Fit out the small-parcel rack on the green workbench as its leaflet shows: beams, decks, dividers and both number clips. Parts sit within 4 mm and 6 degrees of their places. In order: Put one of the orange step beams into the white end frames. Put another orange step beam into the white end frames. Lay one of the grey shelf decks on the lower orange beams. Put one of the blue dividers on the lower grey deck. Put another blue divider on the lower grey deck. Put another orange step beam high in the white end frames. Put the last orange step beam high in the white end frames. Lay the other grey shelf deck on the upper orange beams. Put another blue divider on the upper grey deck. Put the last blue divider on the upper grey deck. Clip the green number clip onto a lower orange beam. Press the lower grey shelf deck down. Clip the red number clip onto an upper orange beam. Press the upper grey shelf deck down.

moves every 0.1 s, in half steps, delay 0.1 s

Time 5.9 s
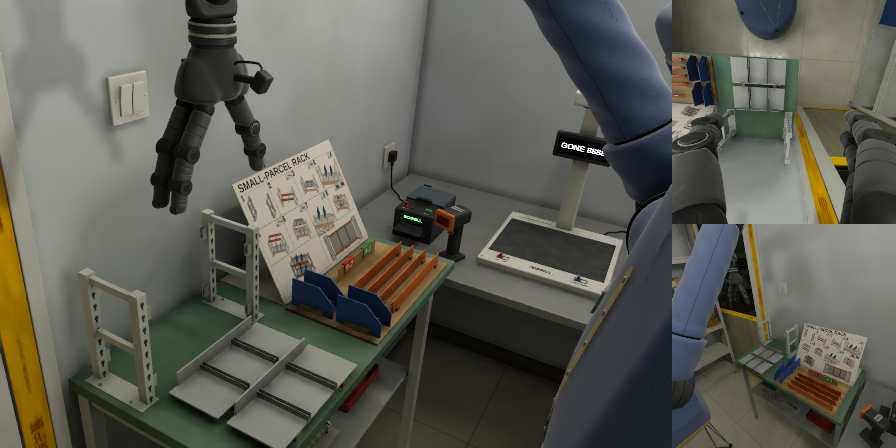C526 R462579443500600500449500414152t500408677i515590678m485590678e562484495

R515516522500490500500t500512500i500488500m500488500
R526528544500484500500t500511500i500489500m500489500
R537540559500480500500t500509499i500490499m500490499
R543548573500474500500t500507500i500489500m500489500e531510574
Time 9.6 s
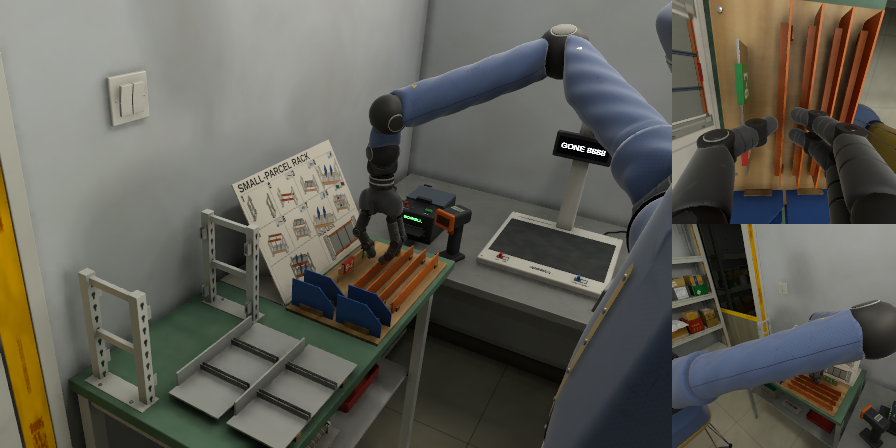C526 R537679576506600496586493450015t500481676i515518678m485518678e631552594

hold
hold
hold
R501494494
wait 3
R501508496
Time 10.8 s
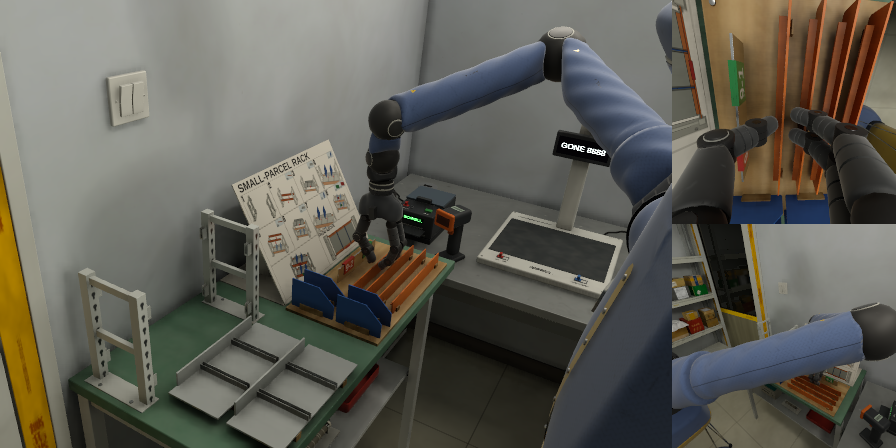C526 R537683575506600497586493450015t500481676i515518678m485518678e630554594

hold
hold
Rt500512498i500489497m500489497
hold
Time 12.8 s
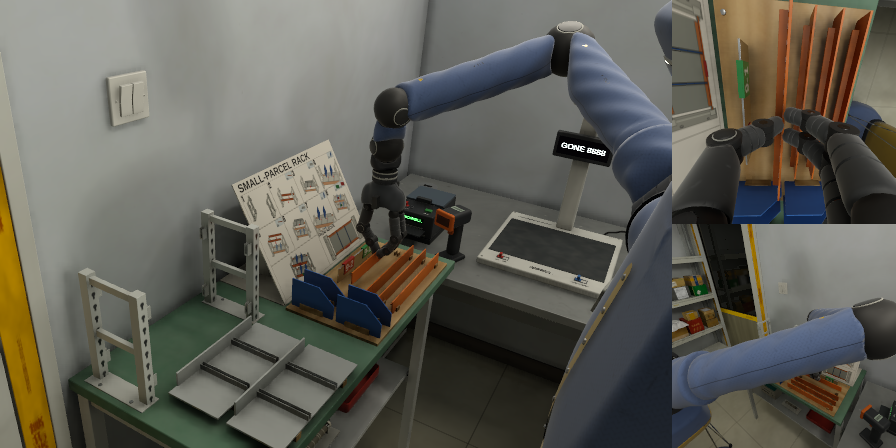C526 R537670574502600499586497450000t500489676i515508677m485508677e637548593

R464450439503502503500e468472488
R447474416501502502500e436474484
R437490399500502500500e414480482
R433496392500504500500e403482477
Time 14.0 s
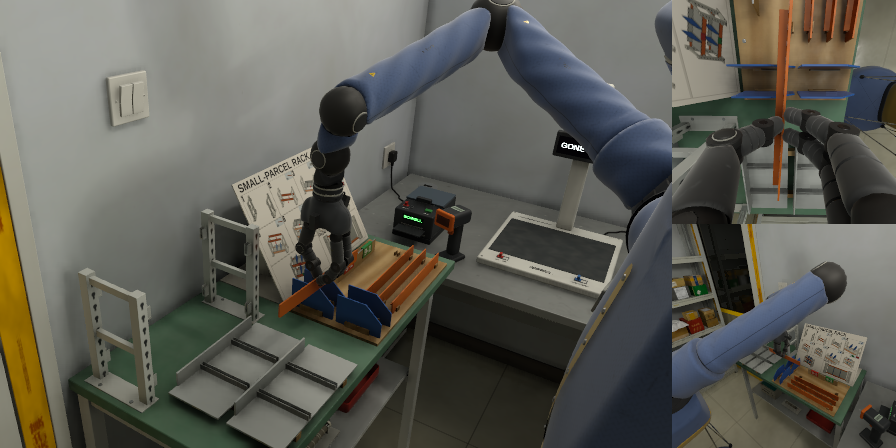C526 R497662513499600501583501445000t500489676i515508677m485508677e577536569

R415510406500504500500e398516437
R411514411500504502500e403520434
R408514415500504502500e408522431
R409514421500504502500e413526430
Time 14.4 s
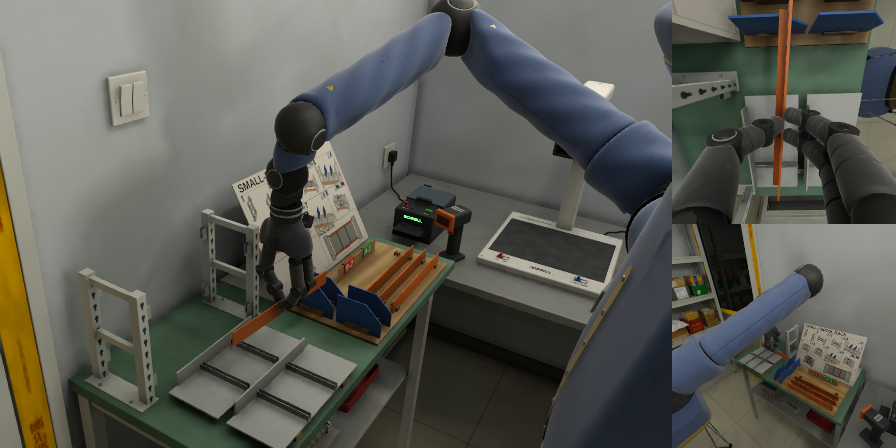C526 R478666494500600501581500442000t500489676i515508677m485508677e554539553

R411516444e427526438
R417516471500502502500
R431512497
R443508514
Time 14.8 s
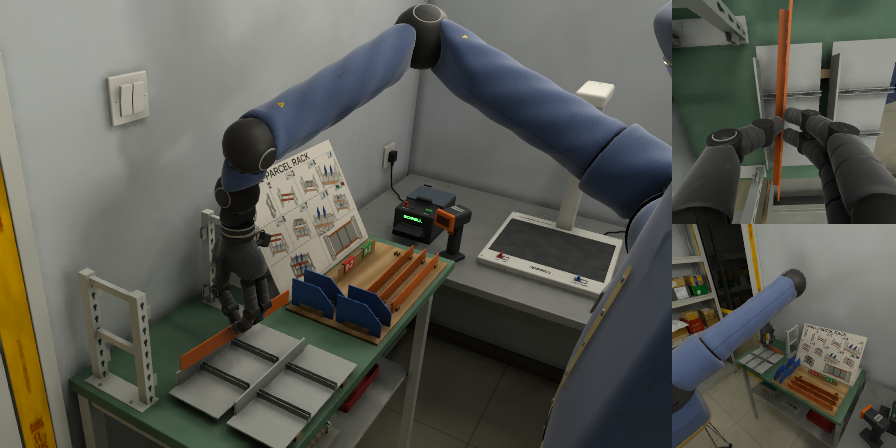C526 R461669483501600500580500440000t500489676i515508677m485508677e543543543

R459506516
R469504509
R480498497
R488496489
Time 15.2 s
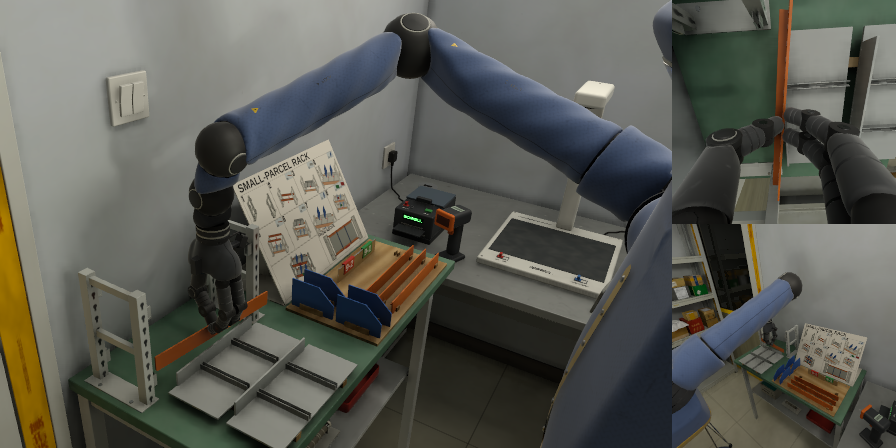C526 R451672486500600500580500440000t500489676i515508677m485508677e538546539

R497496489501500502500
hold
hold
hold
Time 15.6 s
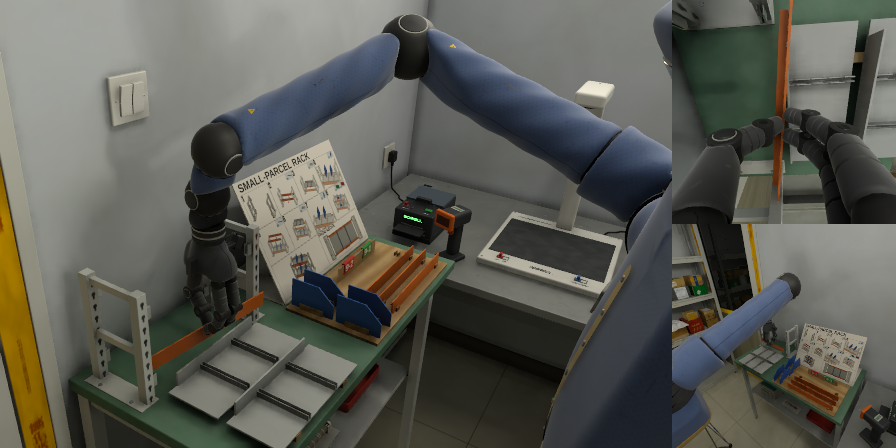C526 R449672485499600501580501440000t500489676i515508677m485508677e537546538

R499498496
R496498499500496500500
R493500502500494500500
R493500504500494500500
R491500504500492500500
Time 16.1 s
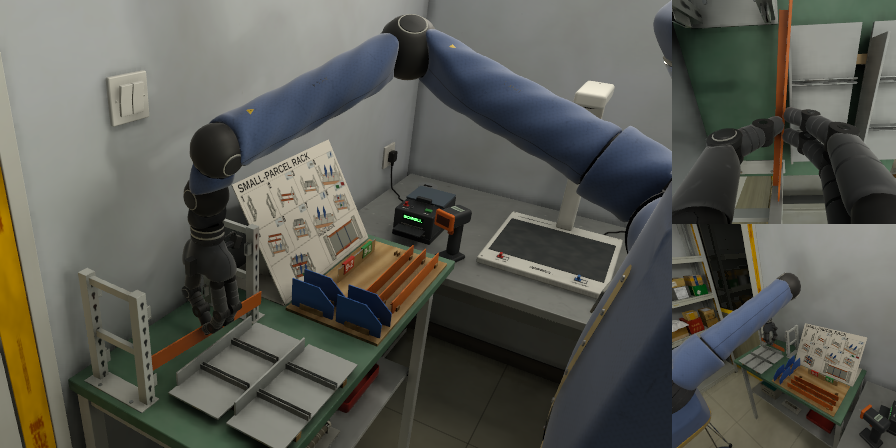C526 R448672486500600501581501442000t500489676i515508677m485508676e537546538

R491500504500490500500
R491500504500490500500
R491500502500490500500
R493502502e494502492
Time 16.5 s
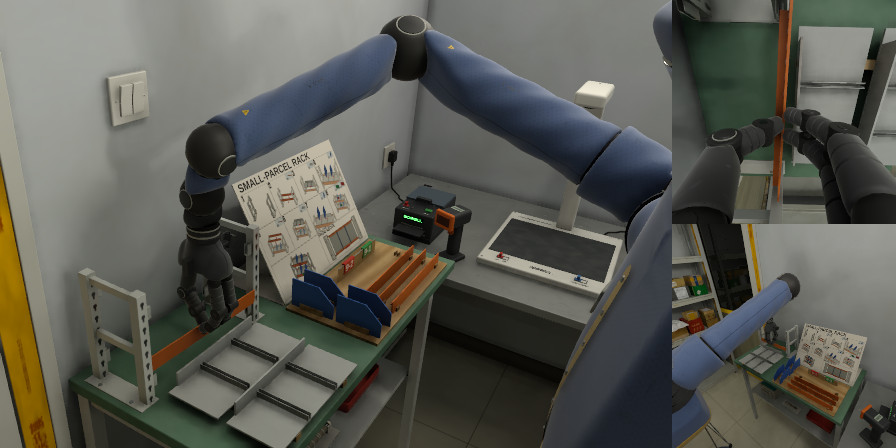C526 R446673487500600500585500447000t500489676i515508677m485508676e536547537

R496504501
R499506498
R500506498
R500504498500498500500
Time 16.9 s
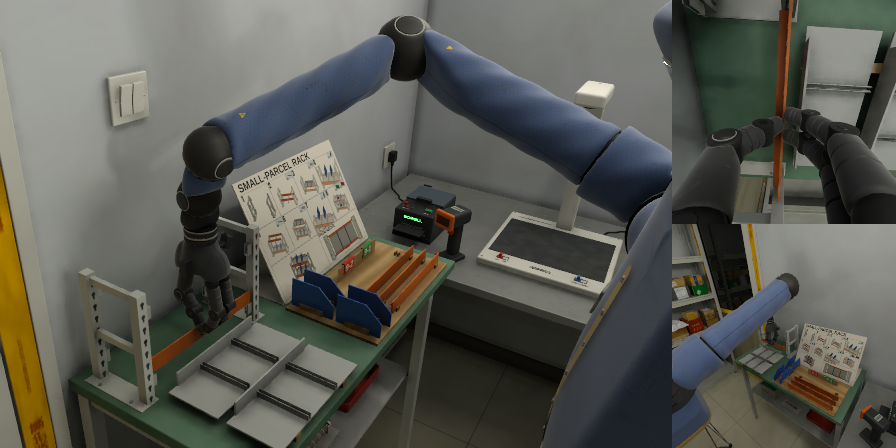C526 R445674488500600500586500450000t500489676i515508677m485508676e536547536

R500504500
R500504500
R500506498
R503508497
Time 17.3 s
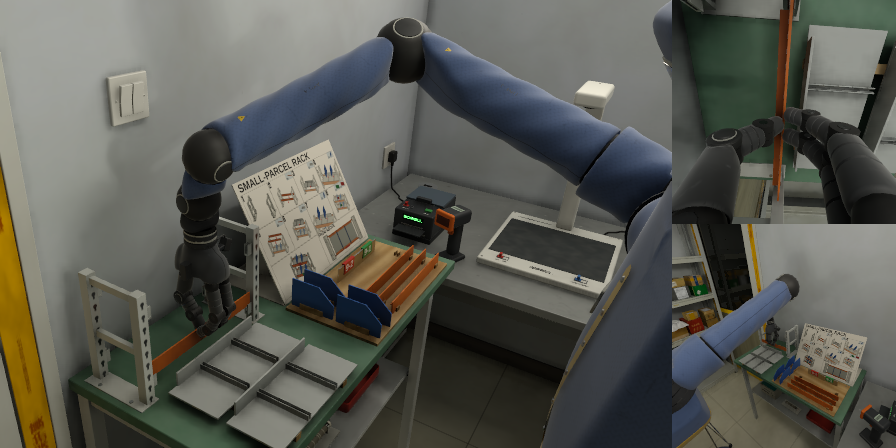C526 R445676488500600500587500450000t500489676i515508677m485508676e535548536

R503508497
R500508498
R500508498
R500508498
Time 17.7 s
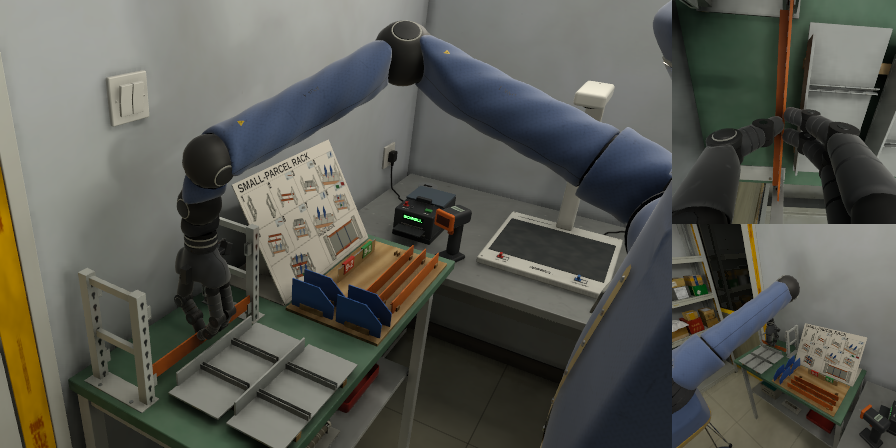C526 R445678488500600500587500450000t500489676i515508677m485508676e535549536

R500508498
R500508498
hold
hold
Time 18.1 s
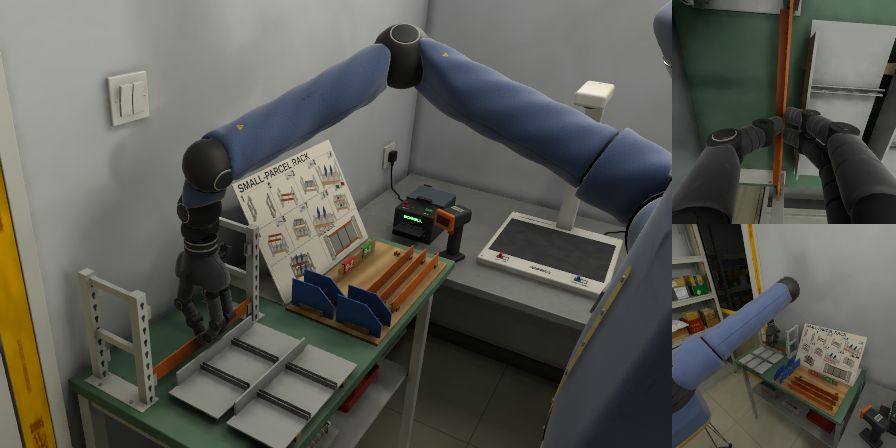C526 R445680488500600500587500450000t500489676i515508676m485508676e534550536

Rt500503499i500498499m500498499
R503500497t500501500i500499500m500499500
R503498497t500499500i500501500m500501500
R500496498t500499500i500502500m500502500
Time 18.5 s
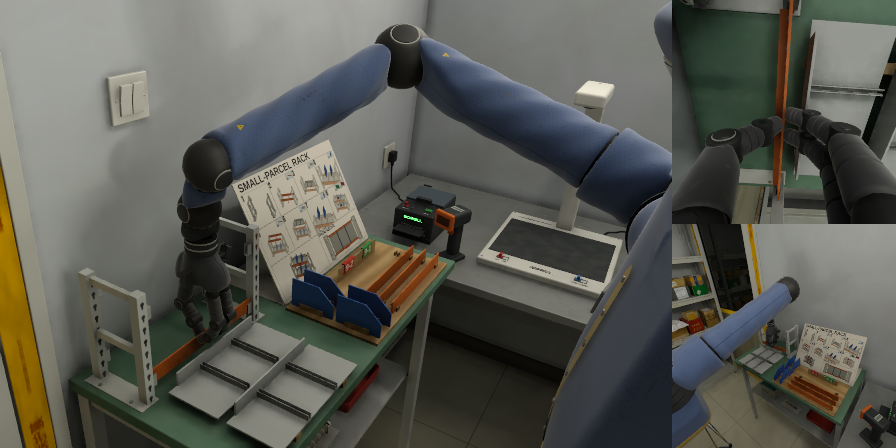C526 R445680488500600500587500450000t500487677i515509677m485509677e534550536

Rt500498500i500503500m500503500
Rt500496499i500504500m500504500
Rt500495500i500505501m500505501
hold
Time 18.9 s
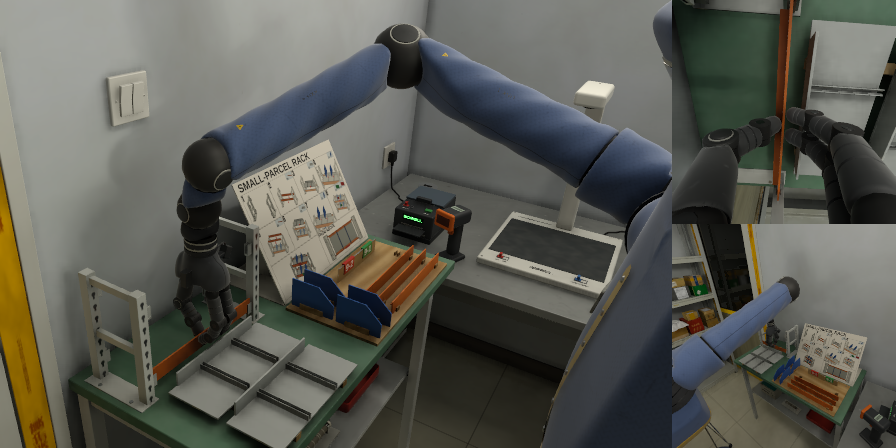C526 R445679488500600500587500450006t500484676i515513677m485513677e534550536

R501494496i500503501m500503501
R503480497i500502501m500502501
R505466495500502500500
R513456491500508500500
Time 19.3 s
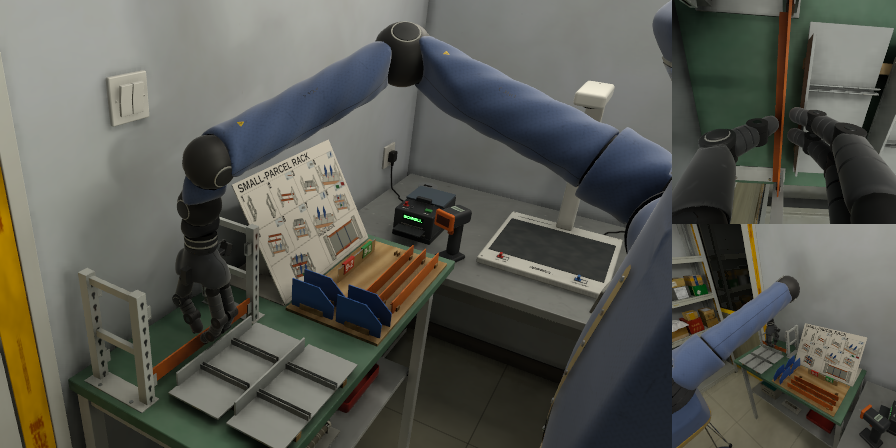C526 R445676488500600500586500450013t500481677i515516678m485516678e536548537

R524454487500516500500i500501500m500501500
R539462483500528500500e520482518
R555472479500538500500
R569476478500550498500
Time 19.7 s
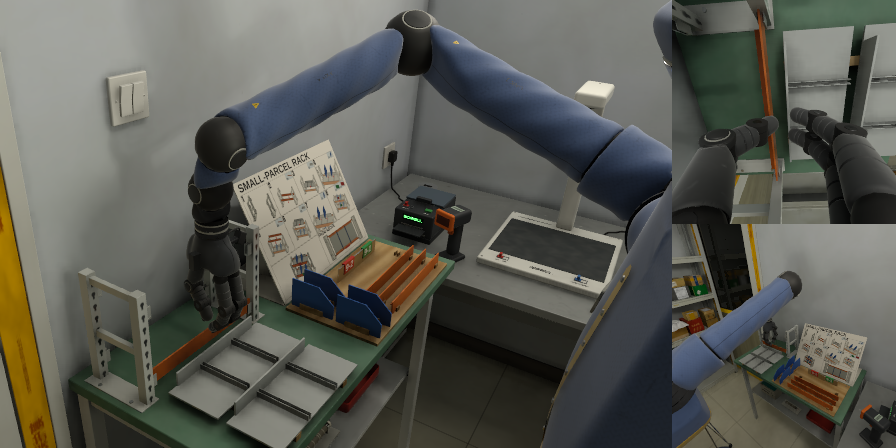C526 R454668485499600500575501434014t500481677i515517678m485517678e541544541

R580478487499558496500
R577482505497562495500
R574488525498562493500e544492544
R568494548498562491500e550478540
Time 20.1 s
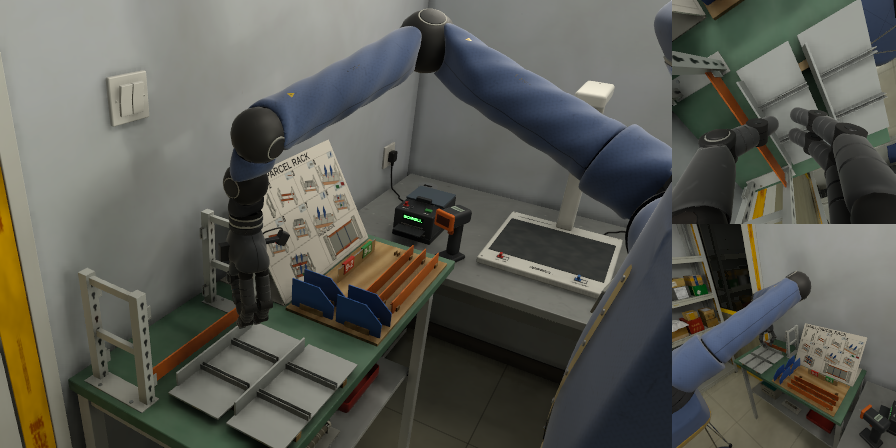C526 R468665485500600499543499410014t500481677i515517678m485517678e547545549

R563494561498562491500e557492552
R560496571498562491500e561514561
R562500574499562489500e559502550
R560502573499562487500e558488540
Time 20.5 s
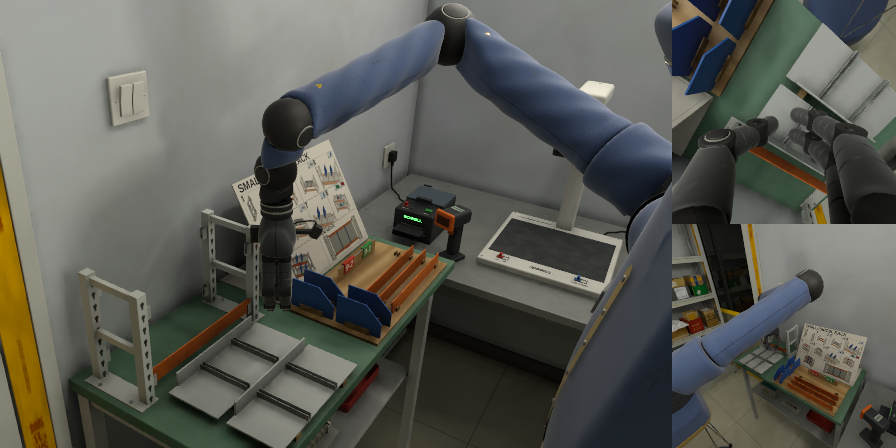C526 R482664499505600497498497400014t500481677i515517678m485517678e560542560

R558502571501562488500e558498542
R558504571501562488500e558516548
R558504571503560488500e558522548
R559504569503560486500e553504534
